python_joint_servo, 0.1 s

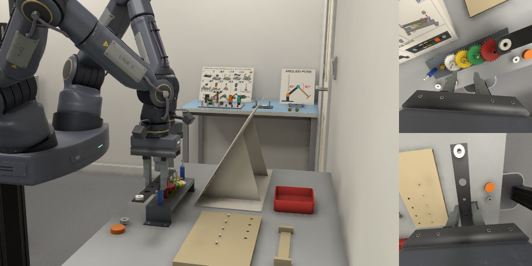R joints 22 44 31 109 -59 51 -41, 441 -189 905, 0 0 -100, -100 0 0, 27. L joints -38 52 -14 107 -13 32 14, 398 11 893, 0 0 -100, -44 -90 0, 39. Torso joints 580. Base. Camera 790 -1205 1257, -23 95 -21, 97 23 1
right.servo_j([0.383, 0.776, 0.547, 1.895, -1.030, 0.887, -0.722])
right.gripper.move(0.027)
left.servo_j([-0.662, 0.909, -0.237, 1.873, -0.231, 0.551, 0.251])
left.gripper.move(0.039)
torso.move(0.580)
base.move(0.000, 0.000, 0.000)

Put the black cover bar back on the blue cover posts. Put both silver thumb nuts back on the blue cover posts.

right.servo_j([0.295, 0.806, 0.543, 1.893, -1.030, 0.893, -0.633])
right.gripper.move(0.000)
left.servo_j([-0.697, 0.892, -0.354, 1.966, -0.094, 0.470, 0.525])
base.move(0.000, 0.000, 0.001)
